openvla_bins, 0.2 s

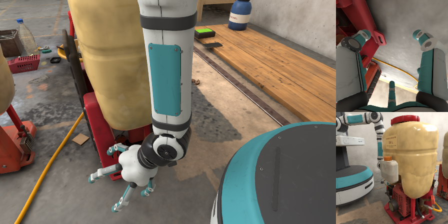R -132 187 577, -56 53 64, -52 38 -77, 147, tips 0 -82 146, 78 -25 147, 48 66 147, -48 66 147, -78 -24 147. Camera 621, 3 -77 -63

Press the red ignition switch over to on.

141 127 134 128 128 128 237 128 128 128 128 128 128 128 128 128 128 128 128 128 128 128
